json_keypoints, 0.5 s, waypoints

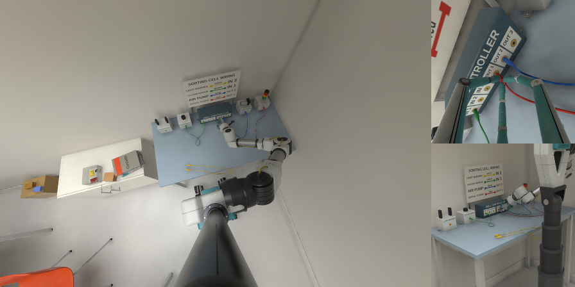R 647 -236 44, 77 -1 -63, -63 0 -77, 7, tips 0 -15 200, 7 2 198, -7 2 198. Base. Camera 30 -24 1178, 35 -9 -93, -27 -96 0
{"arm": {"points": [554.0, -234.8, 119.8, 655.4, -235.7, 54.2, 638.1, -235.7, 33.1], "thumb": [0.0, -14.9, 200.4], "index": [7.3, 2.3, 198.0], "middle": [-7.4, 1.7, 197.8]}, "base": [0.0, 0.0, 0.000]}

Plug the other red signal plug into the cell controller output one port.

{"arm": {"points": [567.0, -235.3, 125.2, 668.2, -236.3, 59.5, 651.4, -236.2, 38.9], "thumb": [0.0, -14.8, 200.4], "index": [-7.2, -1.6, 193.1], "middle": [6.7, -0.7, 192.6]}, "base": [0.1, 0.0, 0.000]}
